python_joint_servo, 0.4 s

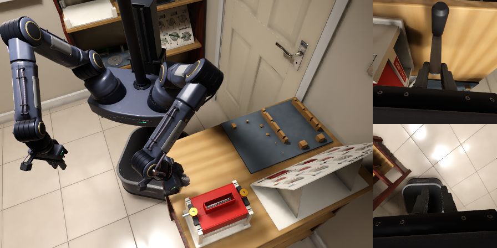R joints -17 37 -8 91 -18 57 18, 504 -149 112, 0 0 -100, 5 -100 0, 24. L joints 20 43 29 88 -60 90 -26, 465 325 99, -28 43 -86, -84 -54 0, 21. Torso joints 499. Base. Camera 875 444 969, -60 -15 -79, -21 98 -3
right.servo_j([-0.291, 0.642, -0.143, 1.587, -0.313, 0.998, 0.306])
right.gripper.move(0.024)
left.servo_j([0.342, 0.756, 0.510, 1.532, -1.050, 1.576, -0.453])
left.gripper.move(0.021)
torso.move(0.499)
base.move(0.000, 0.000, 0.000)

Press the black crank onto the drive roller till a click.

right.servo_j([-0.291, 0.640, -0.143, 1.588, -0.312, 1.001, 0.306])
left.servo_j([0.045, 1.105, 0.317, 0.950, -1.126, 1.881, -0.619])
left.gripper.move(0.000)
